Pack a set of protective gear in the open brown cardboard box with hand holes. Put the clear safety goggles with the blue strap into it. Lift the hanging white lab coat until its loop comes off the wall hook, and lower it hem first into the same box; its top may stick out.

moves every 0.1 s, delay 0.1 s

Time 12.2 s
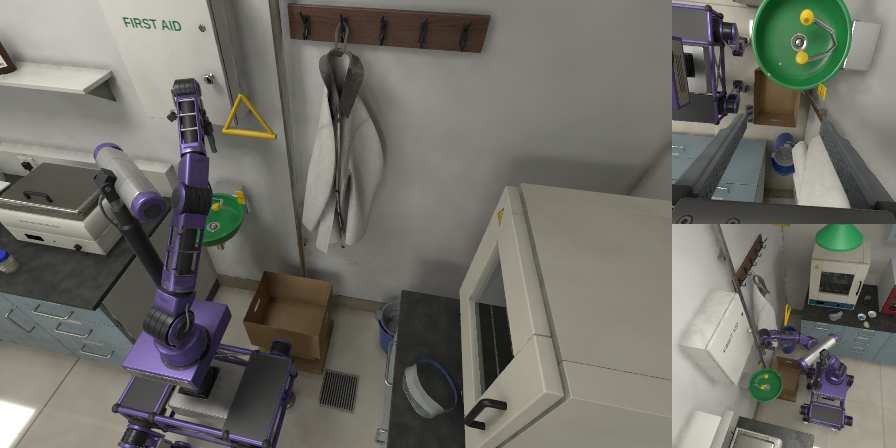C546 R388689507500600499520501598080e400668431

hold
R500502500
R500508500e500508500
R500515500e499517501
R500522500e501521499
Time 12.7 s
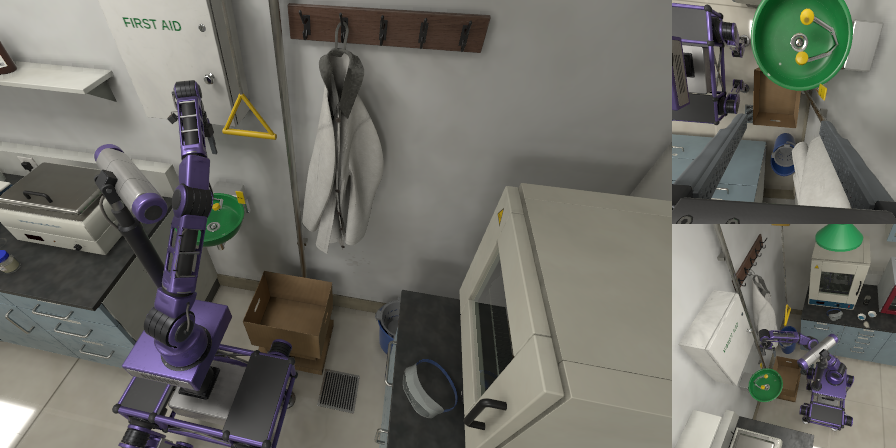C546 R388692507500600499520501598080e400669431

R500526500e504519496
R500524499e503519497
R500521500e501520499
R500519500e500521501
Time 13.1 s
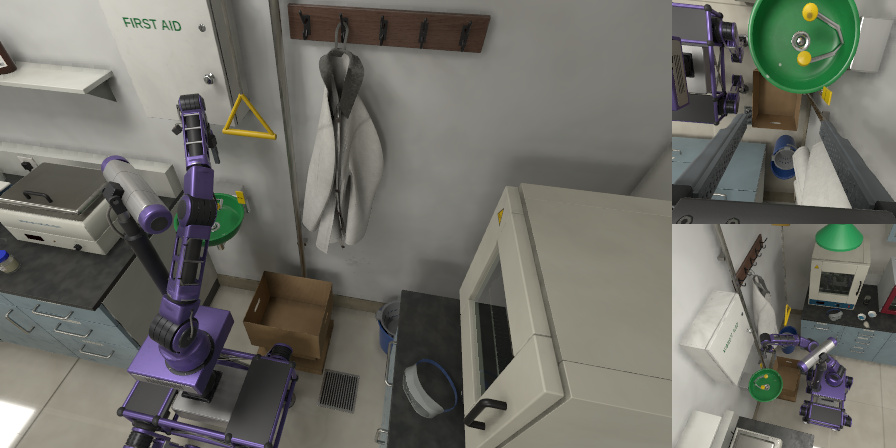C546 R387702507500600499520501598080e401678430

R500520500e499521501
R500522500e500521500
R500520500e500521500
R500517500e497521502
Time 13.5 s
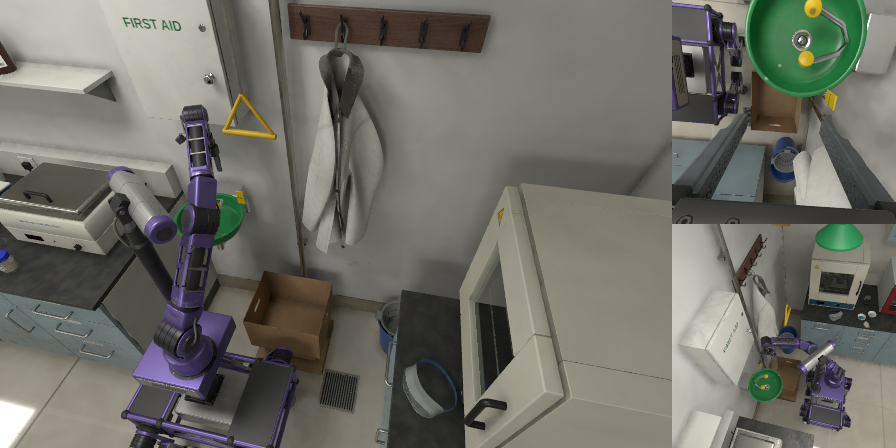C546 R388712507500600499520501598080e401690430

R500511500e494520504
hold
R500501500
hold
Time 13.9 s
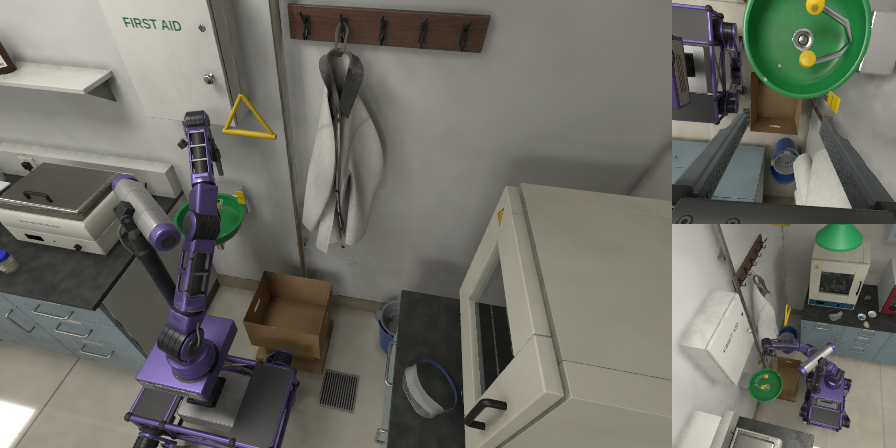C546 R388715507500600499520501598080e400695431

hold
R500500500
R503501498
R510504492500501499500
R520508484500502499500
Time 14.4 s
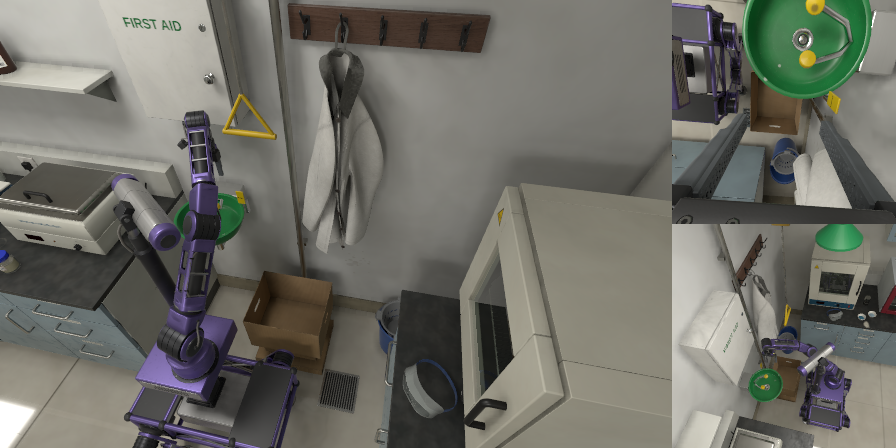C546 R388715506500600499520501598080e401694431

R530513476499503499500
R537516471499503498500
R540516468499503498500
R541516467499503498500
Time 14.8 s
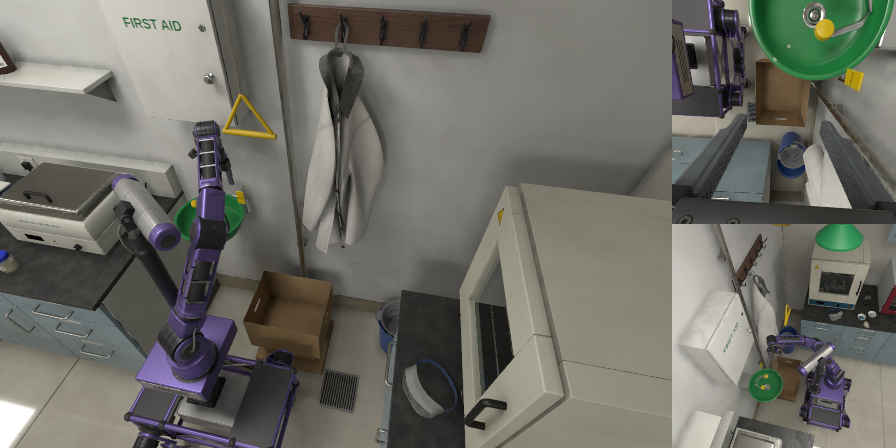C546 R400721497503600499523501597080e411688416

R541516468498503498500
R540516468498504498500
R541516468499504498500
R541515467499504498500
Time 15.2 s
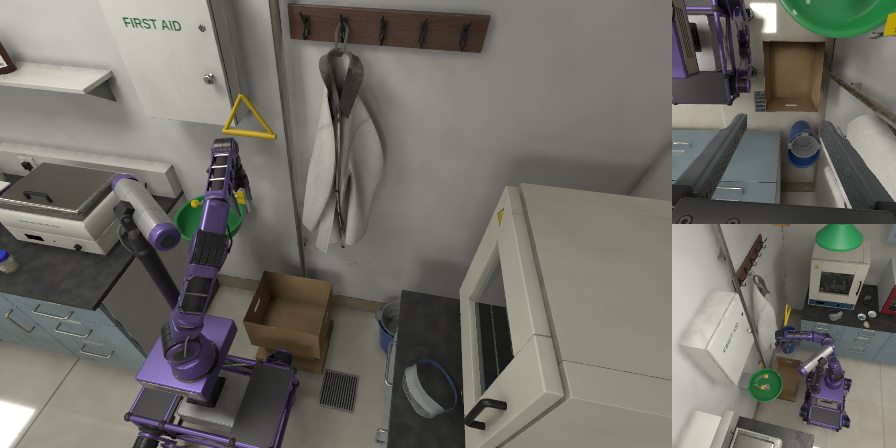C546 R418728483506600496529502596080e416682399

R541515467498504497500e495492472
R541515467498504497500e494493475
R541515467498504498500e504498476
R542515467499504498500e510502477
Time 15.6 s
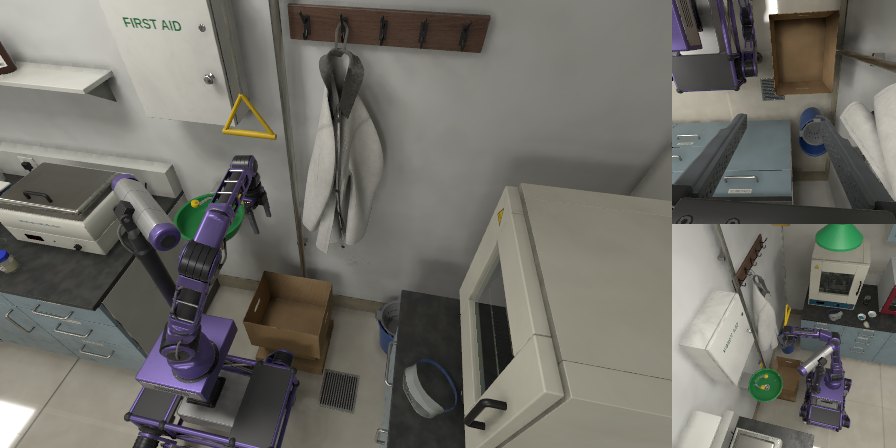C546 R436735468509599494534502594080e415679385

R542515467499504497500
R541514467498504497500
R541513467498504497500
R542513467498504497500
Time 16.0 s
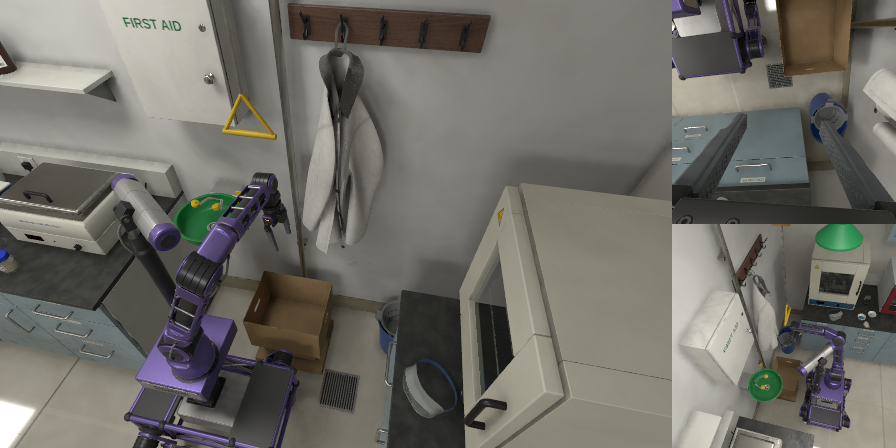C546 R457742452512599491541503591080e418679374

R542513467499504497500
R542514467499504497500
R541513465498505497500
R540513465498505497500
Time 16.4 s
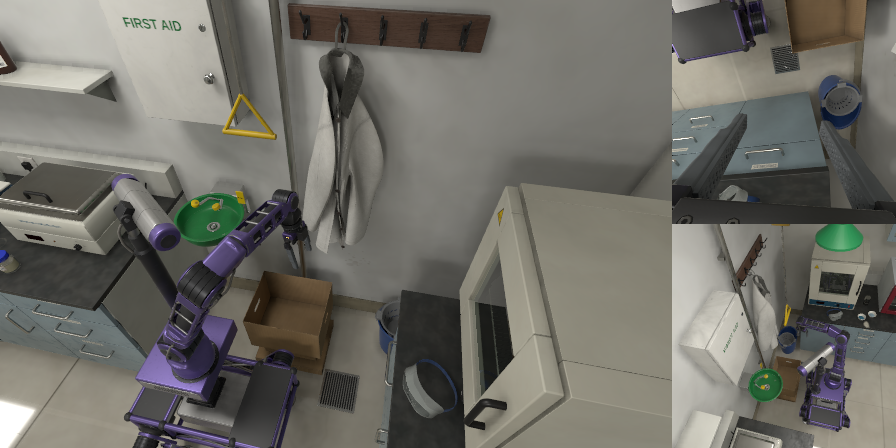C546 R474747439515598489546503589080e421681369

R540512465499504497500
R540512464499504497500
R539511464498504497500
R539511463498504497500
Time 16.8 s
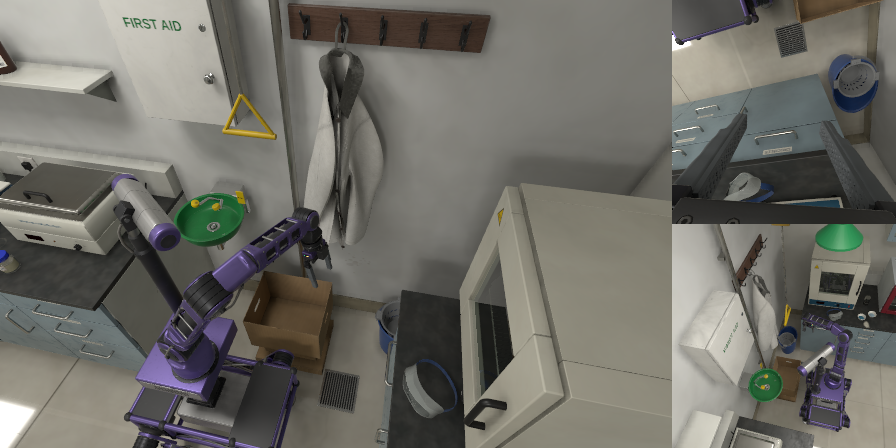C546 R494754421518597486553503585080e427685362

R538511462499503498500
R538510461499503498500
R537510461499503497500
R536510461499504497500
